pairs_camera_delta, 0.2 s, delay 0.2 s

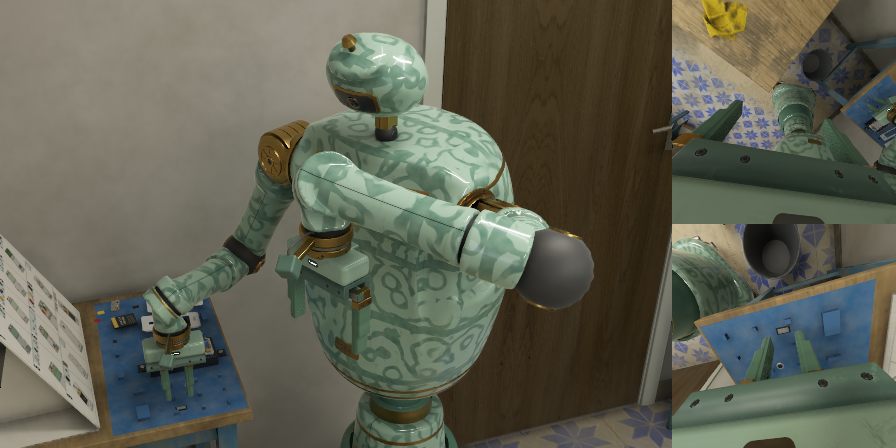R -306 326 1639, 1 89 46, -96 14 -25, 31. L -11 137 1138, 1 89 46, -69 -32 64, 110. Base. Camera 1074, -1 -89 -45

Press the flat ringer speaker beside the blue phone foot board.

R: position x=+0 y=+5 z=+2 rotation rx=-0.2 ry=-0.1 rz=-0.1 | L: position x=+0 y=+0 z=+0 | base forward=+0 left=+0 turn_left=+0.0
